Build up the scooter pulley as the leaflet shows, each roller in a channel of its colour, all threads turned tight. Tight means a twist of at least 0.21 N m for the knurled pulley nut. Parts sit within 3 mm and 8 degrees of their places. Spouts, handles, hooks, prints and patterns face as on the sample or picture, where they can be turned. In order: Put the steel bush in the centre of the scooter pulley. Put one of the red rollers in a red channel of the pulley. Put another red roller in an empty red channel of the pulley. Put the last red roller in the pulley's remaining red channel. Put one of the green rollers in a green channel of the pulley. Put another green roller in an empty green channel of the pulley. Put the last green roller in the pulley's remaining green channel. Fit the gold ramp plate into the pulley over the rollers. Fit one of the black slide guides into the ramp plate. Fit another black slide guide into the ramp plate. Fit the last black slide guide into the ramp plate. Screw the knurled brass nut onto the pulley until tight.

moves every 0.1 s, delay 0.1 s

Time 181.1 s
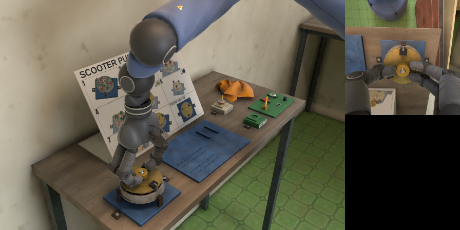C531 R485643409501600499431500428029t500474658i515525661m485525660e565521475

Rt500510501i500489500m500489500
Rt500503499i500497498m500497499
Rt500507496i500494497m500495497
Rt500512492i500492494m500491494
Rt500514492i500491495m500489494
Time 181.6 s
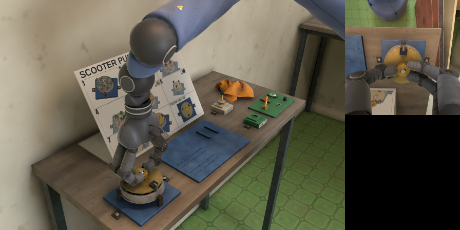C531 R485643409501600499431500428019t500478658i515519659m485521660e565521475

R500498498501501500500t500515492i500489495m500487494
R500499498501507500500i500488495e498501498
R500499498500514500500t500515492m500486494
R500500498500518500500
R500501499500518500500m500486493
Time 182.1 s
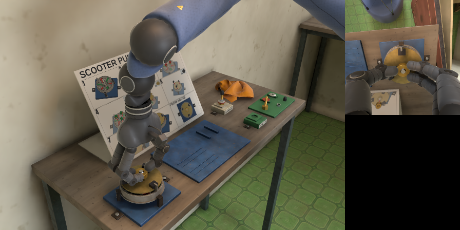C531 R485643409501600499420500441018t500479658i515518660m485521660e565522476

R499501499500513500500
hold
hold
R500500498t500512494i500492496m500487494
R501499496t500505498i500497499m500495498
Rt500499500i500501500m500501500
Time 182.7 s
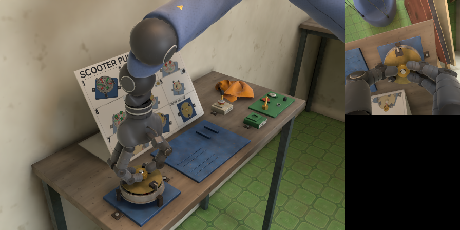C531 R485643409501600499414500449018t500479658i515517660m485522661e565523476

Rt500498500i500502500m500502500
Rt500496500i500504500m500503500
R501499497t500496500i500505500m500504500
R500494498t500492500i500509500m500507499
R500487499t500495500m500505499e502492496
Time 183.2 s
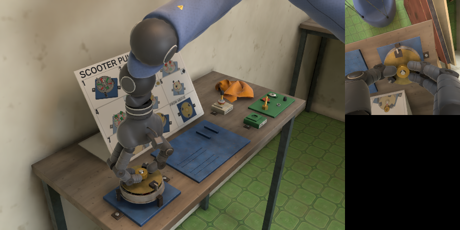C531 R485643408501600499413500450027t500474658i515522660m485526661e565523476

R501478499m500502500e506486495
R502470498
R506463498i500501500m500499500
R512461498
R520469499e518482503
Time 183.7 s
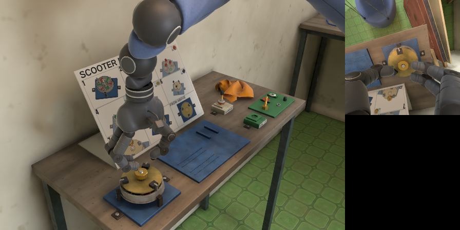C531 R487628408500600499413500450036t500470658i515528660m485529660e572513475

R526481498e520479502
R523490498e517481499
R516496498e512487499
R508499498
R502499499
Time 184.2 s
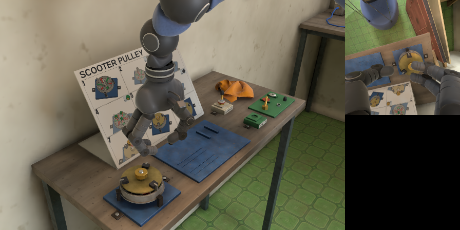C531 R498620408500600499413500450036t500470658i515528660m485529660e580504475

hold
hold
hold
hold
hold
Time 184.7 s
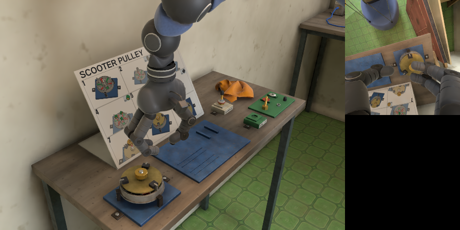C531 R498620408501600499413500450036t500470658i515528660m485529660e580505476

hold
hold
hold
hold
hold
